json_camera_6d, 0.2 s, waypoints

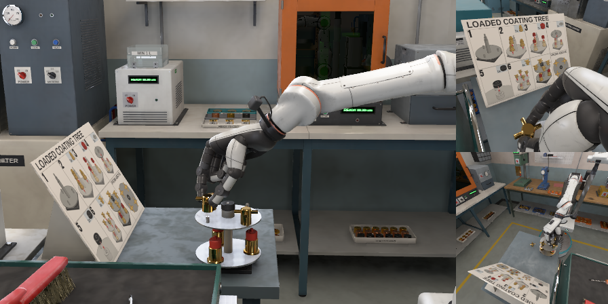R -42 97 1221, -38 92 -9, -66 -20 73, 7, tips 21 46 176, 22 86 178, 9 64 89, -15 61 80, -31 59 72. Base. Camera 588, 0 -97 -26
{"arm": {"position": [-0.042, 0.097, 1.221], "rotation": [-0.652, -0.331, -0.682, -0.658, -0.200, 0.726], "gripper": 0.007, "thumb": [0.021, 0.046, 0.176], "index": [0.022, 0.086, 0.178], "middle": [0.009, 0.064, 0.089], "ring": [-0.015, 0.061, 0.080], "little": [-0.031, 0.059, 0.072]}, "base": [0.000, 0.000, 0.000]}

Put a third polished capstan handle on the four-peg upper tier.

{"arm": {"position": [-0.041, 0.104, 1.221], "rotation": [-0.638, -0.328, -0.696, -0.678, -0.189, 0.710], "gripper": 0.000, "thumb": [0.023, 0.063, 0.171], "index": [0.025, 0.069, 0.172], "middle": [0.010, 0.063, 0.089], "ring": [-0.015, 0.061, 0.080], "little": [-0.030, 0.059, 0.072]}, "base": [0.000, 0.000, 0.000]}
